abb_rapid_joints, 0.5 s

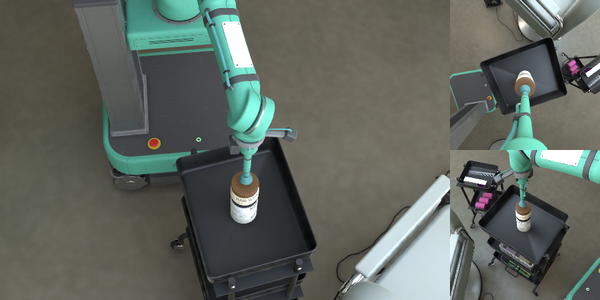R joints 79 39 5 61 -27 89 -105, 186 -660 887, 0 0 -100, 0 -100 0, 40. Torso joints 432. Camera 68 -1337 2291, 5 48 -88, 100 -10 0
MoveAbsJ [79.0,38.7,5.4,60.7,-26.5,89.4,-105.2], vmax, fine, tool0;
g_MoveTo 40.0;
Set_torso [432.0];

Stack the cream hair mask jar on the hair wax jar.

MoveAbsJ [79.1,40.5,-0.6,53.4,-33.2,104.8,-111.9], vmax, fine, tool0;
